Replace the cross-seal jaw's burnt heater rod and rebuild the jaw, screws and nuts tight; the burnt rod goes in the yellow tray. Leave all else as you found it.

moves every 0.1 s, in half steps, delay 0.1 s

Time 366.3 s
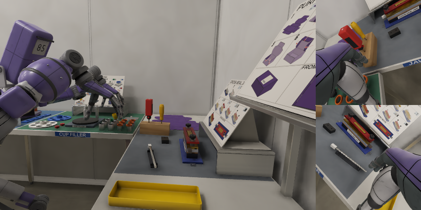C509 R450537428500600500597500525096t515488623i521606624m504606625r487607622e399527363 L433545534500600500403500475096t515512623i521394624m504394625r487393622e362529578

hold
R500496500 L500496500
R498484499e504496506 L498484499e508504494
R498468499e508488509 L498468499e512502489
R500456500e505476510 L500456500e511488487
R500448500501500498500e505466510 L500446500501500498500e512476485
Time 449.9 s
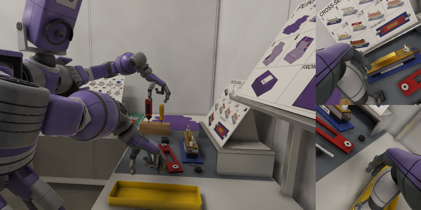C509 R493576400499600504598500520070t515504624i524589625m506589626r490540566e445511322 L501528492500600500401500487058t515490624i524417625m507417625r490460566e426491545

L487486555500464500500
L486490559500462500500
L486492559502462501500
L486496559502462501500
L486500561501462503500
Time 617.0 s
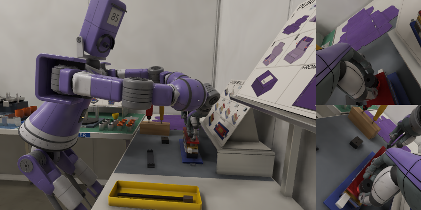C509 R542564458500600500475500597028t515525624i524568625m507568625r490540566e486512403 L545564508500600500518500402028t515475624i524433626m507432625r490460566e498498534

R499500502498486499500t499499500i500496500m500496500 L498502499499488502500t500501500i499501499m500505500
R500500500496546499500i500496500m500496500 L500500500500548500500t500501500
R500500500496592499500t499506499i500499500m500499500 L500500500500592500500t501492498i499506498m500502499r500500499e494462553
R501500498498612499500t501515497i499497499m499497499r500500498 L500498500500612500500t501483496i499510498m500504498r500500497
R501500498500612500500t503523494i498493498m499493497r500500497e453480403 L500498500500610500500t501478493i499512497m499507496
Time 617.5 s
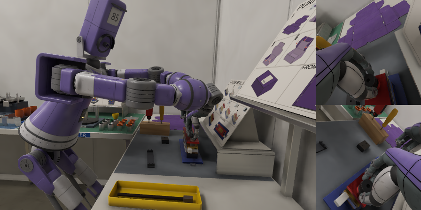C509 R541564459500600499479501598024t514525625i524564625m507564625r490540566e486512402 L545564509500600500511500401024t515474625i523435625m506435625r490460566e498497535

R500500500503602499500t504522493i498491497m499491496 L500500500500600500500r500500497
R500500500503592499500t503522493i498489497m500489496r500500497 L500500500500590500500i498512497m500509497r500500497
R500500500503582499500r500500497 L500498500500582500500
R499500502502580501500 L501498503498580499500t502481494i498513496r500500497
R499500502500582500500r500500497 L500500500497580501500
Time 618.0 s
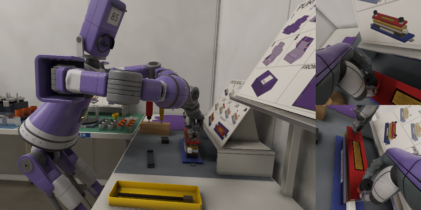C509 R542564458500600499562500579020t515529624i523565625m506564625r490540562e477506386 L545564508500600501431501428021t515471624i524436626m506435625r490460561e494490553

R499500502500586500500 L500500500499582502500i498512496r500499497e467492567
R500500500500594500500 L500498500500592500500
R500500500500600500500t504521493r500501498 L500498500498600499500e457500570
R500500500500602500500 L500500500497600501500t503480494r500499498
R500498500500598500500 L500500500499594502500e469496540
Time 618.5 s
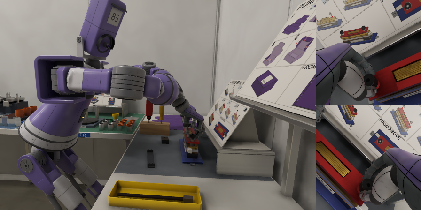C509 R541564459500600500599500511020t515529624i523564625m506564625r490541559e480504390 L545564508500600501400500500021t514471624i524437626m507435625r490459558e485489571

R500498500500588500500i499488496r500501498 L500500500499584502500
R500500500498578499500e529504569 L500500500498576499500
R500498500497570501500 L500500500498570499500
R500498500497568501500e510502537 L500498500500568500500e498548512
R500500500499574502500 L500498500500574500500e506576506
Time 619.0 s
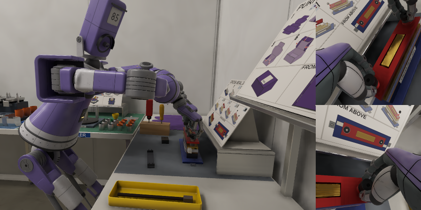C509 R541564459501600501580500440020t516529624i524564625m506564625r490542556e488505406 L545564508500600500426500567021t514472624i524437626m507436625r490458556e480490577

R499498502499578504500e518490576 L500498500500578500500e510584495
R499500502499584504500e514478581 L500498500500584500500e522578474
R500500500499600502500e512472593 L500500500500598500500
R500498500499612502500e507480602 L500500500500610500500
R500498500499614502500 L500498500500614500500
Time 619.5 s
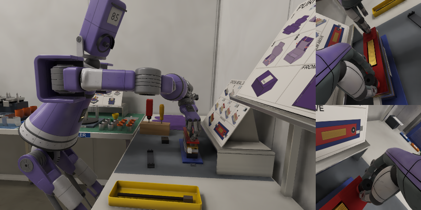C509 R542564459500600501520501402020t515528624i524563625m506564625r490542556e492503424 L545564509500600501489499599021t515472624i524437626m507436625r490458556e485509573

R500498500500602500500t502516496i498493498m500493497r500501500e495518587 L500498500500602500500t502486496i498508498m499506498r500499500
R497498501500562500500t501504499i500498499m500497499r500501500 L501498498500560500500t501496499i500502499m500502499r500499500
Rt501499500i500501500m500501500r500499500 Lt500501500i500499500m500499500r500501500
Rt501498500i500501500r500499500 L500498500t499501500i500498500m501498500r500501500
R497500501499490502500t501498500i500502500m500501500 L500498500503490499500t499501500i500498500m500497500
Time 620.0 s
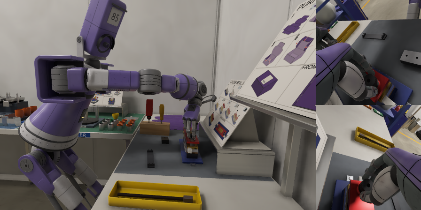C509 R542564459501600500454500411022t514527625i525565625m506565625r490543556e492505441 L545564508500600499554501584023t516474625i525436626m506436625r490457556e494511554

R500500500499452502500t501498500i500502500m500502500 L500500500503454499500t499501500i500498500m500497500
R500498500499416502500t501496500i500505500m500505500r500500502 L499500502502416501500t499504500i500494500m500495500r500500502
R498498499500396500500t500497500m500505500r500499505 L499500504500394500500r500501505e445488604
R497500501502390501500i499503500r500498507 L499500502499388497500t500502500r500501505
R498500499502396501500m500501500r500498506 L500500500499396497500r500501506
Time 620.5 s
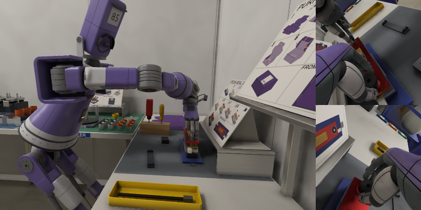C509 R542563459501600499503499400031t515523625i524570625m506570625r490542558e492500430 L545563509500600501507499600033t514478625i524430626m507430625r490458558e487510568

R497500501500410500500r500499505 L498500499498408499500t501499500r500501505
R500500500500418500500 L498500499498416499500
R500500500499420502500r500501502 L498500499498420499500r500500502
R500500500500422500500 L498500499498420499500i499500500r500500501
R500500500500420500500 L500500500500418500500r500500501
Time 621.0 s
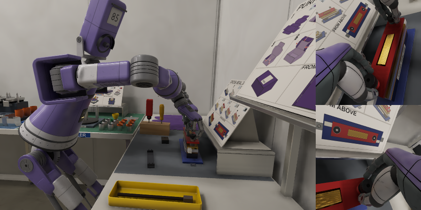C509 R542564459500600500576500435033t515523625i524571625m506571626r490540565e489495410 L545564509499600501431499572034t515477625i524429626m507429625r490460565e479503580

R500500500502412501500e470494426 L501500498501410498500
R501500498502404501500 L503498499501402498500
R499500497502400501500e464496433 L503498499499398497500e538502452
R501498498502402501500 L503498499501400498500
R501500498502408501500 L500500500502406501500
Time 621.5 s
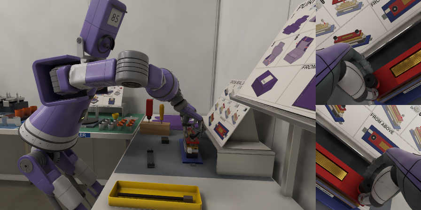C509 R541564459500600499599500511033t515523625i524571625m506571626r490541566e481494393 L545563508500600500400500499034t515477625i523429626m507429625r490460566e484503575

R501504498502420501500 L500504500502416501500e540506431
R503500499502428501500 L500500500502424501500
R504500499500428500500 L500500500502426501500
R504500501500426500500e506554502 L498502499501426503500e526508437
R502500501500426500500e509574510 L498504499501426503500e521492438
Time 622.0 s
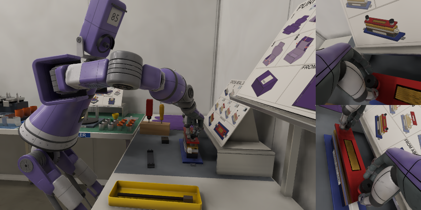C509 R541564459500600499566500575033t515523625i524571625m506571626r490541566e478496387 L545563509501600500427501431034t515477625i523429626m507429625r490460566e493505558

R500500500500420500500e516578529 L500502500501420503500e522474429
R501502498500404500500 L500500500500404500500e520462418
R500502500500392500500t500505500i500496500m500495500 L500500500500394500500t500494500i500506500m500504500e517460407
R501500503500388500500t500506500i500495500 L500498500500390500500m500505500e511482413
R499500502500400500500m500494500 L500494500500402500500t500494500i500506500
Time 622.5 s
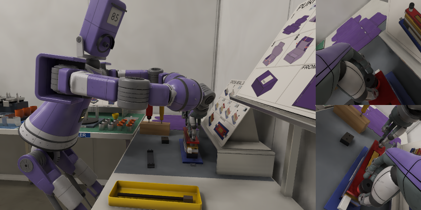C509 R542564458500600500494500600032t515523625i524570625m506570626r490541566e484512398 L545564509500600500499500400032t515476625i523430626m507430625r490460566e498499539

R499500502498442499500t500505500i500495500m500494500 L500500500502446501500t500495500i500505500m500505500
Rt499502499i500499500m500499499 L500500500502480501500t501497499i500503499m500501500
Rt499511497i500496499m500496498r500500499 Lt502489497i500505498m499504498r500500499
Rt500519494i499493497m499493496r500500497 Lt503482494i499509497m499507497r500500497
Rt501523493i499491497m499490496 Lt504479493i498510497m499509496
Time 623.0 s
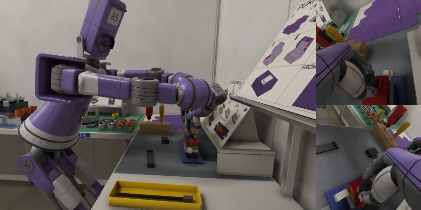C509 R541564459500600501449499586023t516527625i524565625m506565625r490541565e490511414 L545563508500600500543500410023t514473625i524435626m507434625r490460566e499500529

Rr500500497 Li498511497r500500497
Rr500500497 Lt504480494i498512497r500500497
Lt504484495i498510497m500506498
Rt500521493r500500497 L501498504t504486496i498509497m500505498r500500497
Lr500499497
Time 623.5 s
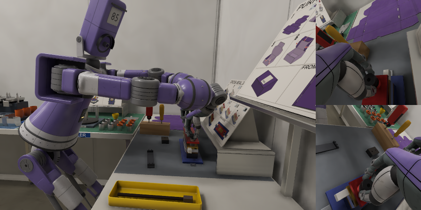C509 R541564458500600500449500586020t517529624i524564625m506564625r490541561e490511414 L545563508500600500543501410021t514471624i524435626m506436624r490460561e499501529

Ri498491497r500501497 Lt504485496i499508498
Lt504482495i499509498m500506498r500499498
Lt504480494i499510497m500507498r500499498
Rr500501498 L501500503500502500500t505479494i498511497
R501498503500532500500 L501500503500534500500r500499499
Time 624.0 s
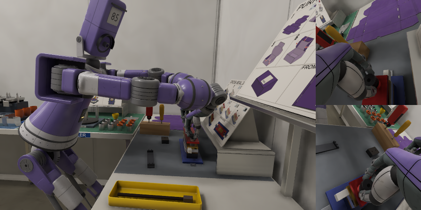C509 R541564458500600500449500586020t517529624i523564625m506564625r490542557e490511414 L545563508500600500543500410021t514472624i524436626m506436625r490458557e499500529

R501498503500578500500 L503498503500578500500m500507497r500499499
R502498501500608500500t499520494i499492498r499501500e453500378 L501498503498606499500e489456568
R502498501501612498500t499515496i499494499m500493498 L501500503498612499500
R502498501501604498500t500518495i499493498m500492497 L503500503500604500500
R502498501503594499500t500520494i499491498m500491497e468464445 L503500503500594500500e479472567
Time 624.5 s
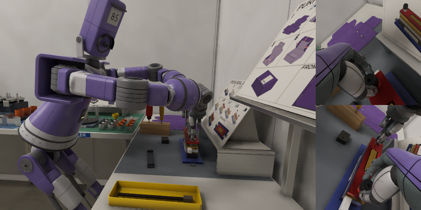C509 R541564459500600499521501598021t516528624i524564625m506565625r489543556e482511394 L544563509500600500470500405021t516472625i523435626m506437624r490457556e497494541

R502500501503584499500t501521493i499491497m500490496 L504498501500584500500t502479493m500506498
R500500500502580501500 L502498501500580500500
R500500500502578501500e496484494 L502500501498580499500e470488564
R500500500502582501500 L502500501498582499500
R502500501500590500500 L502498501498590499500
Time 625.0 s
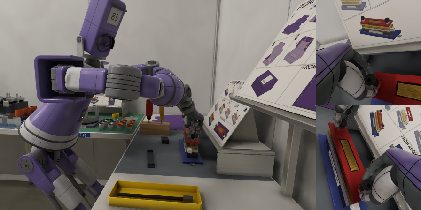C509 R541564459500600500577500564020t515529624i524564625m506565625r489543556e477503385 L545564509500600500418500443021t516472624i523435626m506437625r490457556e492489558

R503500499500600500500 L502498501500600500500t501479493e458500572
R503498499500604500500 L500498500500604500500
R503498499500598500500e535502563 L501500498500598500500e464496549
R501498498498590499500 L500500500497592501500e475490530
R501498498498580499500 L498500499497582501500
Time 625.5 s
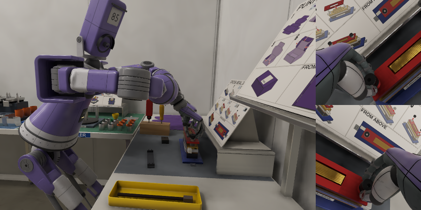C509 R542564459500600501597500477020t515529624i524564625m506565625r489543556e483505395 L545564509500600501405499532021t516471624i523435626m506436625r490457556e483488574

R501498498500570500500 L500498500498570499500
R501498498500566500500t501514496i498494498m500492497e520504558 L501498498498566499500t500480494i499513496e497536516
R499498497500568500500 L501500498500568500500e499566515
R498498499499572502500t501515496e518498565 L501498498500574500500e504584508
R498500499499578502500e516484571 L498498499500580500500e511584491
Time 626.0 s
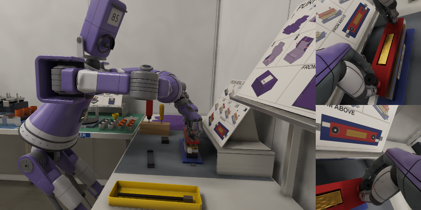C509 R542564459501600501564500423021t516528624i524564625m507565625r489543556e489506410 L545564509500600501443499582021t514471624i524435626m506436625r490457556e481494578

R498500499497584501500t501517495i499492498m499491497e513474580 L500498500497586501500
R498498499498598499500t501519494i499491498m499490496e509474590 L498500499498600499500
R498498499500604500500t501521493i498490497e506486593 L500498500500606500500
R498498499500608500500m500490496 L498498499500610500500
R497498501500594500500t501514496i499494498m500493497e495516583 L498498499500596500500t502487496i498508497m500505498
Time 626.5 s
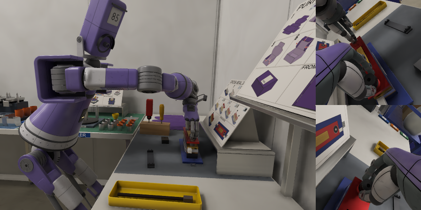C509 R542564459500600500484500401020t516529624i524564625m506565625r489543556e493502431 L545564509500600500524500597020t513470624i524435626m506435625r490457556e488508567

R497500501500550500500t500503500i500499500m500498500 L498500499500552500500t501497500i500502500m500501500
R497502501t500499500i501501500m500501500 L497502501503516499500t500501500i500499500m500499500
Rt500498500i500501500m500501500 Lt500501500i500498500m500498500
R499502502500486500500t500499500i500502500m500502500 L499502502503486499500i500497500m500497500
R500502500500448500500t499498500i500503500m500503500 L501502503502448501500t500501500i500497500m500497500
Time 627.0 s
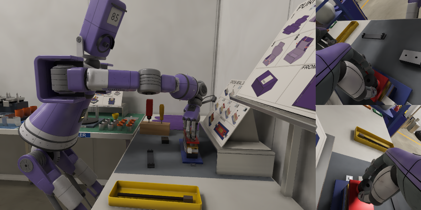C509 R541564459500600500454500411025t517526625i524566625m506566625r489543556e492504442 L545564509500600499554500584025t513474625i524434626m506434625r490457556e494509553

R500500500500412500500t499496500i500505500m500504500r500499502 L499502502502412501500t501504500i500495500m500495500r500501502
R500498500500394500500r501498506 L499500502500394500500m500497500r500501505
R500498500500392500500t499498500m500502500r501497507 L500498500499390497500t502503500i500498500r500501505e444474591
R501500498500400500500r501498506 L500498500499398497500r500501506e454456567
R498500499502410501500r500499504 L498498499498408499500r500501505
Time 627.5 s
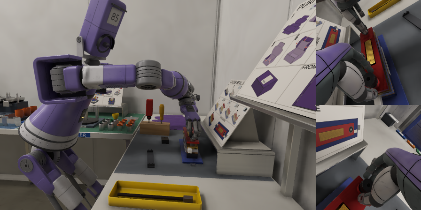C509 R542564459500600499533499406033t516522625i524571625m506570625r490541562e492498425 L545564509500600502476498597033t514477625i524429626m506429625r490458561e485508573

R498500499502420501500r500500503e486490430 L498498499498418499500r500501504
R500502500500426500500 L498500499499424497500r500501503
R500500500500428500500 L501498498499426497500e495460502
R500500500500428500500 L501500498498426499500r500500501
R501500498502418501500 L501498498500418500500
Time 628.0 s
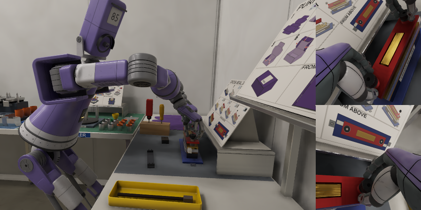C509 R541564459500600499586500450033t516522625i524571625m506570625r490540566e488494408 L545564509500600501419499558033t515477625i524429626m506429625r490460566e480497580

R501500498502410501500e468496428 L501498498500410500500e522496474
R501500498502404501500 L503498499499402497500
R500500500500402500500e467494442 L503500499501400498500e540496444
R500500500500406500500 L502500501500402500500
R501500498502416501500 L500500500502412501500
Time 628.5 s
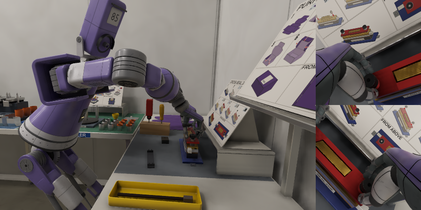C509 R541564459500600499595500530033t516522625i524571625m506570625r490540566e480493391 L545564509500600500402500480033t515477625i524429626m506429625r490460566e486496571

R503500499502426501500 L498502499502424501500e534506438
R503500499502430501500 L500500500502428501500
R502500501502430501500 L500500500502428501500
R502500501500426500500e507568504 L500500500499426502500e526510437
R502500501500424500500e511582517 L498502499499426502500
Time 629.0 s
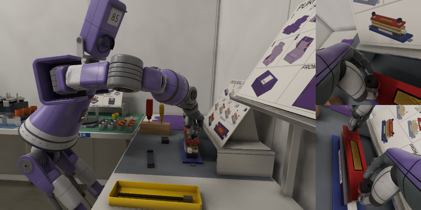C509 R541564459500600500556500583033t516522625i524571625m506570625r490540566e478497387 L545564509501600500437500422033t515477625i524429626m506429625r490460566e494497555

R501502498500412500500e524574542 L500500500501414503500e520504429
R501502498500396500500t499503500i500499500m500498500 L498504499501398503500t500497500i499503500m500501500e518488411
R500502500500388500500t499507500i500496500m500495500 L500502500502390501500t500494500i499507500m500505500e514482403
R501498503500388500500m500495500 L503496499501390498500
R499500504498420499500t500506500i500495500m500495500 L500498500501422498500t500497500i500507500m500505500
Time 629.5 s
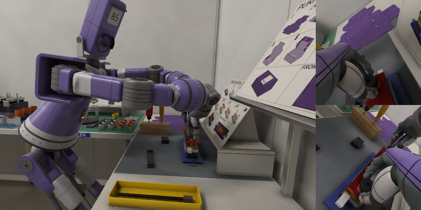C509 R542564458500600501483499598029t515525625i524570625m506569625r490540566e485512401 L545564509500600500509500400029t515475625i524432626m506431625r490460566e498496535

Rt500501499i500495500m500499500 Lt500501500i500502500m500505500
R500500500496524499500 L500500500500526500500t502493498i500504499m500502499r500500499e498484512
R500500500496576501500t499506498i499500500m500498499 L500500500500578500500t502484496i499506498m500504498r500500497
R501500498497604501500t500515497i499497499m500494498r500500498 L500500500500604500500t503477493i499509497m500507497
R500498500500612500500t503522494i498493497m499490496r500500497e452484395 L499500502500610500500i498510497m500507497r500500497e484458571
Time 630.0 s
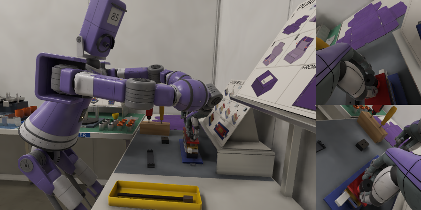C509 R541564458500600499481501598023t514527624i524565625m506565625r490540566e487512405 L545564509500600500509500400021t516472624i524436626m506436625r490460564e498496533

R500498500501606498500t504523493i498490497m499489496 L499500502500604500500t501479494i498511497m500508497r500500497
R499498502501592498500m499489496r500500497 L499498502500592500500
R499498502501584498500i499489497r500500497 L501498503500584500500r500500497
R499498502503582499500 L501500503500582500500
R499498502503580499500r500500497 L501500503500580500500i499511496r500499497
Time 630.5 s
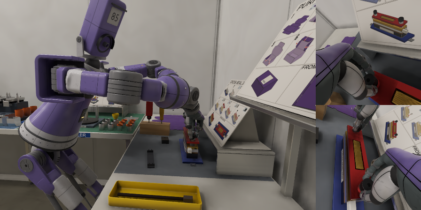C509 R541564458500600499562501578020t515529624i524565625m506564625r490540561e477506387 L545564508500600500430500428020t516471625i524436626m506436625r490460560e494488550

R499500502500580500500 L501500503500580500500
R499500502500588500500i498490497r500501497 L501500503499586502500e463494572
R501498503500600500500 L501498503497598501500t500480493r500499498
R502498501501602498500 L501498503498600499500e458502568
R502498501498596499500t504521493r500501499 L501500503498596499500
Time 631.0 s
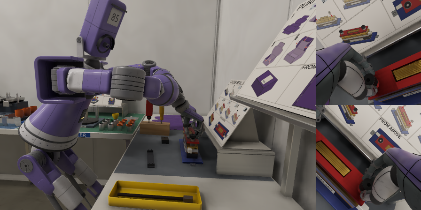C509 R541564459499600501599501511020t514530624i524564625m506564625r490541557e479504389 L545564509499600500400499499020t516471624i525436625m506436625r490458557e486487568

R502498501498592499500e535500569 L501500503500590500500r500499499
R500498500498582499500 L501500503500580500500
R500498500498574499500t504522493r499501499 L501498503498572499500
R500498500497566501500 L504498501498564499500e494534517
R500498500499568502500 L504498501498566499500e499566515
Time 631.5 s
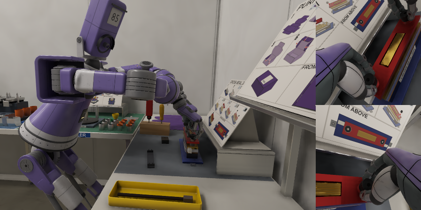C509 R541564459501600501581500441020t515529624i524564625m506564625r490543556e487506404 L545564509500600501425499566020t515470624i525436626m506435625r490457556e481488576

R500498500499574502500e517498567 L504498501499572502500e506582506
R500498500499580502500e517484574 L504498501499578502500e515584488
R500498500497586501500e514476581 L502498501497586501500
R500498500497598501500e507472589 L502498501497598501500
R501498498498604499500e505486595 L502498501500606500500
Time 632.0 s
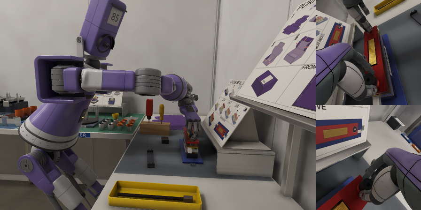C509 R541564459500600500523500403020t516529624i524564625m506564625r489543556e492504422 L545564509500600500485500599020t515470624i525436625m506435625r490457556e483506575

R501498498500608500500 L502498501500610500500
R500498500500594500500t502515496i499493498m500493497e494522580 L500498500500594500500t500488497i498508498m500506498
R500498500500554500500t501503499i500498499m500498499 L500498500499554502500t500497500i499502500m500502500
R500498500498516499500t500499500i500501500m500501500 L500498500502518501500t500501500i500499500m500499500
Rt500498500i500501500m500501500 Lt500501500i500499500m500498500
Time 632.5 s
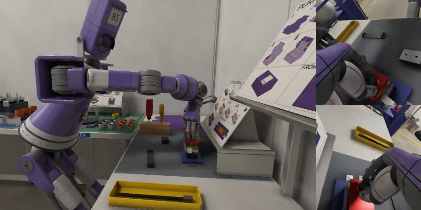C509 R542564459500600500454500411021t516529625i524565625m506564625r489543556e492505442 L545564509500600499554501584021t516471624i525435626m506435625r490457556e494510554

Rt500499500i500502500m500502500 Lt500502499i500498499m500498499
Rt500498500i500503500m500503500 Li500498500m500498500
Rt500495500i500505500m500505500r500499502 Lt499504500i500494500m500495500r500501502
Rt500496500r501498506 Li500496500m500496500r500501505
Ri499502500r501498508 Li499497500m500498500r500501506
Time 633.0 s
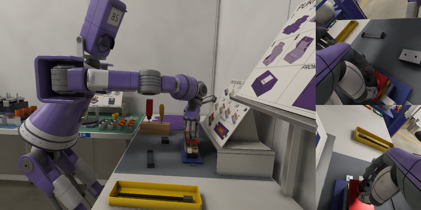C509 R542564459500600500454500411030t516524625i524570625m506569626r489542557e492505442 L545564509500600500554500584030t515475624i525430626m506430625r490458557e494509554

Rr501498506 Li499500500r500501505
Rt499500500r500499504 Lr500501505
Rr500500503 L499500497r500501504
hold
Rm501500500
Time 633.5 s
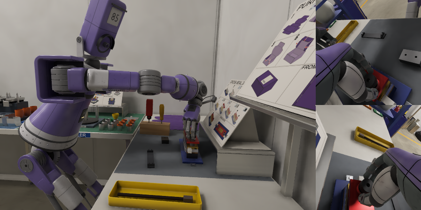C509 R542564459500600500454500411033t515523625i523571625m506571626r490540565e492505442 L545564509500600500554500584033t515477624i524429626m506429625r490459565e494509554

Lr500500501
hold
R500500500500498500500 L500500500500498500500
R498500499500470500500 L500500500500470500500
R500500500500430500500 L500500500500430500500
R500498500500402500500 L499500502500400500500
R500498500500390500500 L497500501500388500500e440482600
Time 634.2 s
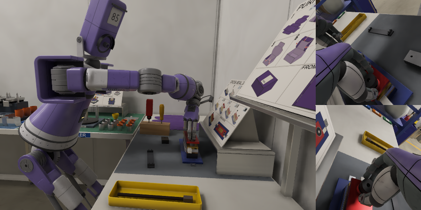C509 R542564459500600500476500403033t515523625i523571625m507571626r490540566e493503436 L545564508500600501534499594033t515477624i524429626m506429625r490460566e491510561

R498498499500392500500 L498498499498392499500e447462579
R498500499500404500500 L499498497496404499500
R498500499502416501500 L501498498498414499500
R498502499502424501500 L500500500498422499500
R500500500500428500500 L498498499499426497500e491456508
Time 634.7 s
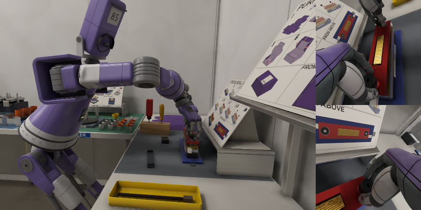C509 R542564459500600500561499421033t515523625i523571625m507571626r490540566e490496416 L545564509499600501447499585033t515477624i524429626m506429625r490460566e481502579

R500500500500428500500 L496500499498426499500
R500498500502424501500 L499498497500424500500
R501500498502416501500 L503500499500414500500e519490477
R501500498500408500500 L503500499501404498500
R501502498500402500500e465496435 L503498499501400498500
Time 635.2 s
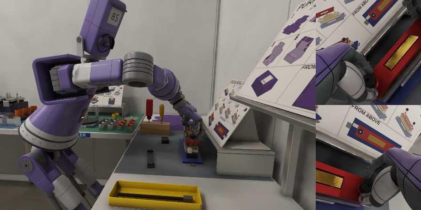C509 R542564459500600500597500477033t515523625i523571625m507571626r490540566e484494399 L544564509499600500405499533033t515477624i524429626m506429625r490460566e481496577

R500502500501400503500 L502498501501400498500
R501500498502410501500 L502500501500408500500
R501500498502420501500 L500504500502416501500e537506436
R503498499502430501500 L500502500502426501500
R504498499502430501500 L500500500502426501500
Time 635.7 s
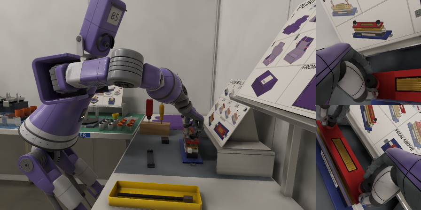C509 R541564459500600499583501556033t515523625i523571625m507571626r490540566e478494388 L545564508500600499412500453033t515477624i524429626m506429625r490460566e490496563

R504498501500430500500e504554499 L498500499501428503500e523506438
R502502501500424500500e508576509 L498500499501426503500
R500502500500418500500e514580526 L500500500502420501500
R501502498500402500500 L498502499500404500500e521502420
R500502500500392500500t500506500i500496500m500495500 L500502500500394500500t500495500i500506500m500504500e514476410
